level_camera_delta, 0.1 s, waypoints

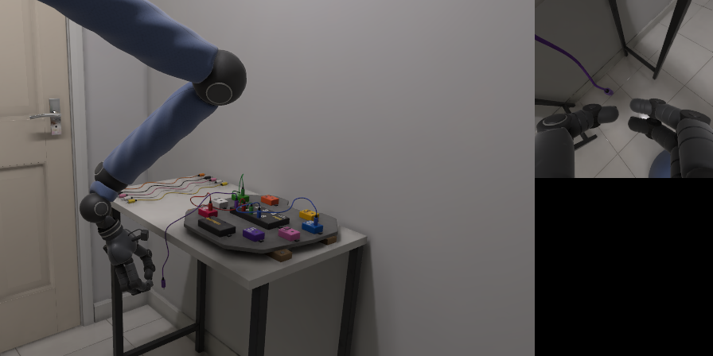R -292 654 1193, 47 87 16, -6 21 -98, 14, tips 0 -19 158, 15 18 160, -15 17 160. Base. Camera 1335, 2 27 96, 100 -6 0

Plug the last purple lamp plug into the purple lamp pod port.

R507508516500500500501t500500500i500501500m500500500
